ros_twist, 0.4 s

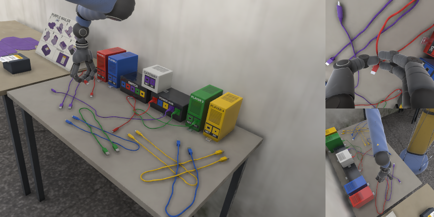R 779 -436 62, -1 -2 -100, 80 -60 1, 0, tips 0 -13 158, 15 5 159, -15 9 160. Base. Camera -518 -732 673, 86 -9 -50, -4 -99 11

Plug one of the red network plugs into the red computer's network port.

twist: {linear: {x: 0.053, y: 0.021, z: 0.038}, angular: {x: -0.07, y: 0.10, z: 1.36}}
gripper: {position: 0.000}
thumb: {thumb_x: 0.000, thumb_y: 0.016, thumb_z: -0.010}
index: {index_x: 0.000, index_y: -0.011, index_z: -0.008}
middle: {middle_x: 0.000, middle_y: -0.013, middle_z: -0.008}
cmd_vel: {linear: {x: 0.000, y: 0.000}, angular: {z: 0.000}}
